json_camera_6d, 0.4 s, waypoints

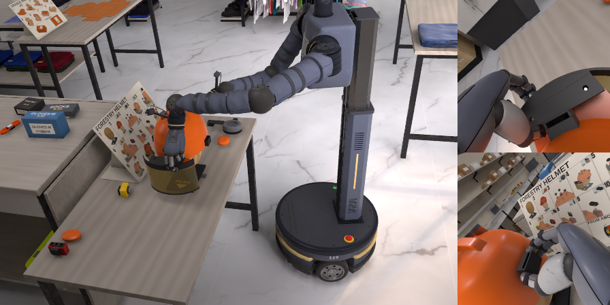R -161 -163 1875, -23 71 -67, -96 -8 25, 29, tips 15 25 124, 24 69 125, 5 69 125, -10 42 56, -22 42 51. L -199 37 1644, 12 69 72, 22 -72 65, 42, tips 16 -18 124, 23 -77 125, 5 -73 125, -10 -43 56, -22 -41 50. Base. Camera 1163, -9 -81 -58
{"right": {"position": [-0.161, -0.163, 1.875], "rotation": [-0.128, -0.700, -0.703, -0.965, -0.076, 0.251], "gripper": 0.029, "thumb": [0.015, 0.025, 0.124], "index": [0.024, 0.069, 0.125], "middle": [0.005, 0.069, 0.125], "ring": [-0.010, 0.042, 0.056], "little": [-0.022, 0.042, 0.051]}, "left": {"position": [-0.199, 0.037, 1.644], "rotation": [-0.968, -0.079, 0.238, 0.220, -0.723, 0.655], "gripper": 0.042, "thumb": [0.016, -0.018, 0.124], "index": [0.023, -0.077, 0.125], "middle": [0.005, -0.073, 0.125], "ring": [-0.010, -0.043, 0.056], "little": [-0.022, -0.041, 0.050]}, "base": [0.000, 0.000, 0.000]}

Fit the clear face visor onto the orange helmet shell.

{"right": {"position": [-0.161, -0.163, 1.875], "rotation": [-0.128, -0.700, -0.703, -0.965, -0.076, 0.252], "gripper": 0.015, "thumb": [0.020, 0.068, 0.104], "index": [0.021, 0.046, 0.117], "middle": [0.006, 0.046, 0.115], "ring": [-0.011, 0.043, 0.056], "little": [-0.021, 0.041, 0.051]}, "left": {"position": [-0.198, 0.044, 1.648], "rotation": [-0.966, -0.089, 0.243, 0.231, -0.718, 0.657], "gripper": 0.027, "thumb": [0.021, -0.062, 0.107], "index": [0.021, -0.051, 0.118], "middle": [0.005, -0.049, 0.116], "ring": [-0.010, -0.042, 0.056], "little": [-0.021, -0.041, 0.051]}, "base": [0.000, 0.000, 0.000]}
